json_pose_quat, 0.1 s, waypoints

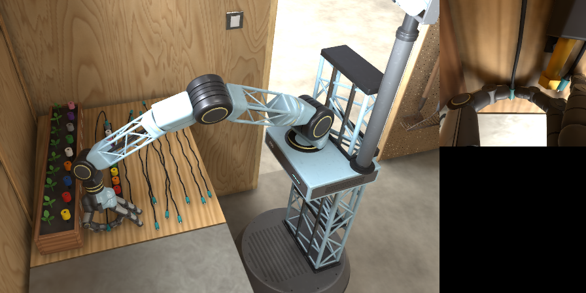R 853 31 883, -7 19 -98, -100 1 7, 5, tips 0 -16 156, 30 117 164, 0 12 159, -30 108 169. Base. Camera 822 1015 2073, -28 -70 -66, -93 36 2
{"arm": {"position": [0.853, 0.031, 0.883], "rotation": [0.044, -0.699, 0.708, 0.091], "gripper": 0.005, "thumb": [0.000, -0.016, 0.156], "index": [0.030, 0.117, 0.164], "middle": [0.000, 0.012, 0.159], "ring": [-0.030, 0.108, 0.169]}, "base": [0.000, 0.000, 0.000]}

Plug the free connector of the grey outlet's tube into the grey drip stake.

{"arm": {"position": [0.853, 0.030, 0.906], "rotation": [0.047, -0.699, 0.708, 0.089], "gripper": 0.000, "thumb": [0.000, 0.006, 0.142], "index": [0.030, 0.107, 0.170], "middle": [0.000, -0.023, 0.131], "ring": [-0.030, 0.096, 0.175]}, "base": [0.000, 0.000, -0.001]}
